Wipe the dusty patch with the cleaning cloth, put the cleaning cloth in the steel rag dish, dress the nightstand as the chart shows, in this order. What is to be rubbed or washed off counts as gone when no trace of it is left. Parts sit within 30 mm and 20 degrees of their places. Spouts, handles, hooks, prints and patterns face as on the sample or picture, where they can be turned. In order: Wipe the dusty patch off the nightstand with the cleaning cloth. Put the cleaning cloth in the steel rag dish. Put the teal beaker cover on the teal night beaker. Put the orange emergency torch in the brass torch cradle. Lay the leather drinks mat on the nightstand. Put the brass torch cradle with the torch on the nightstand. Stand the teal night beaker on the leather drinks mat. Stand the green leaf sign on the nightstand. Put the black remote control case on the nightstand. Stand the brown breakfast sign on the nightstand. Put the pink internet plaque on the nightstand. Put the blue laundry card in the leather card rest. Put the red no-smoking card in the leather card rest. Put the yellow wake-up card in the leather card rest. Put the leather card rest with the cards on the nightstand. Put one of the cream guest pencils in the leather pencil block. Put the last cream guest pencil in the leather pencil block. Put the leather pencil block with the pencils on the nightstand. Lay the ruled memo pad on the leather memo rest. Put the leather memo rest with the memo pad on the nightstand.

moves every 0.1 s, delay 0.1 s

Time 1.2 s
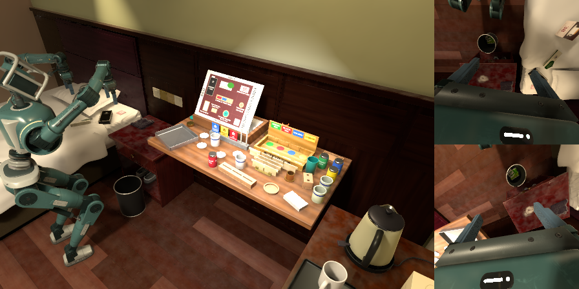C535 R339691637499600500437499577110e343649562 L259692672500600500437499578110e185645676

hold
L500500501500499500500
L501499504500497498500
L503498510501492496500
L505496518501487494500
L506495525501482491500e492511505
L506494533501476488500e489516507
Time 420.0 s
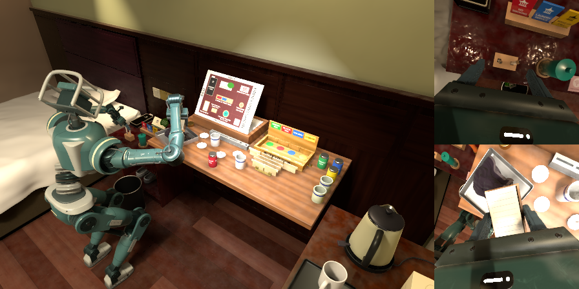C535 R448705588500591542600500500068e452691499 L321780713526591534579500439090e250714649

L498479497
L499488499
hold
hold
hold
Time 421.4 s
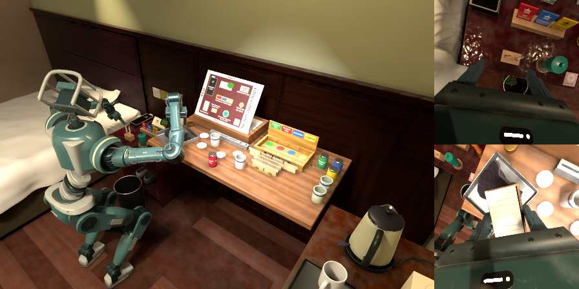C535 R442705597497591542600500506068e451691508 L307774714524591535582500443090e239713646

B498529560
B498532568
B498534573
L500500500 B498535575
B497534573
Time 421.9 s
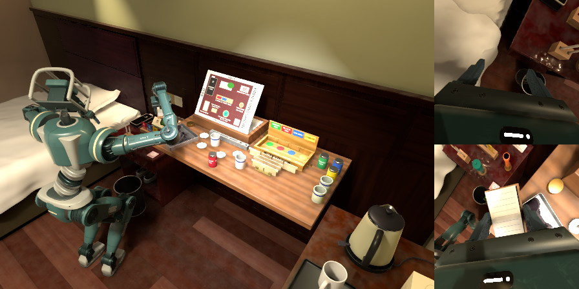C535 R405705637486591539594500533068e440691550 L243775713513591540595500468090e200713630

B497532569
B498528561
B499523550
B499517538
B500511524
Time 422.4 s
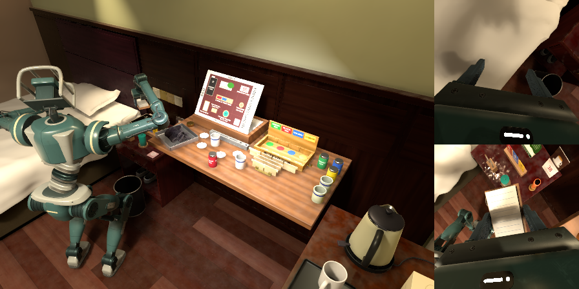C535 R375705656479591536587500550068e423691580 L202775701506591542599500485090e171713610

B500505511
B502504509
B505508520
B509515537
B512522552
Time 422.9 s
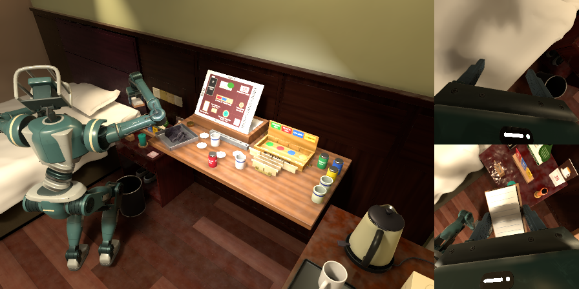C535 R363705664476591535583500556068e416691592 L188774697503591542600500493090e163713603

B514527562
B515530570
B516531574
B516531574
B516531572
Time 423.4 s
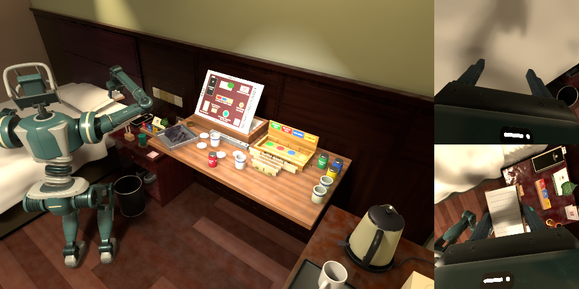C535 R317705688469591527566500575068e387691631 L139774675492591541598500518090e139713578

B515528567
B513524559
B510519547
B507514533
B504507517
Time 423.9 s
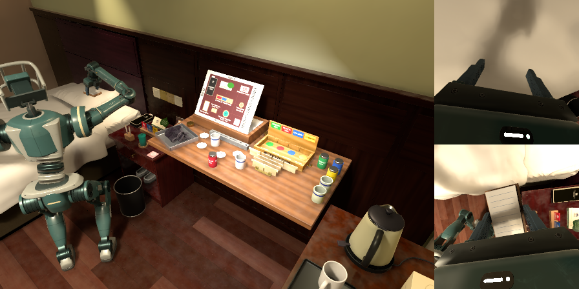C535 R277705697464591520550500587068e357691656 L105775649484591539593500538090e125713555

hold
hold
hold
hold
hold
hold
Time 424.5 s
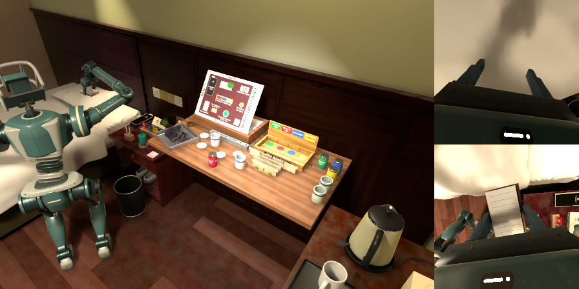C535 R277705698464591520549500587068e356691657 L105774649484591539593500538090e125713554

R501503502500502500500
R502509504500505500500
R505518508500509500500
R507526512500513500500
R508532515500517500500
R509536517500519500500
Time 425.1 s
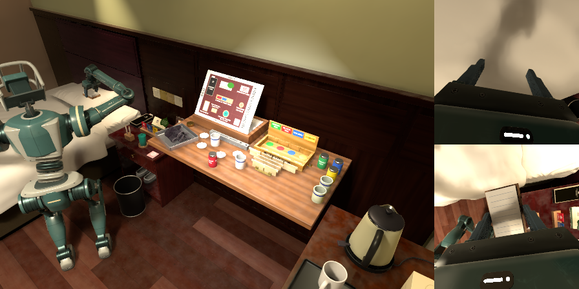C535 R279716703468591527565500576068e359694655 L105774649484591539593500538090e125713554

R509537517501519500500
R510537517501519501500
R509536517501519501500
R509536517500519500500
R509536516500518500500
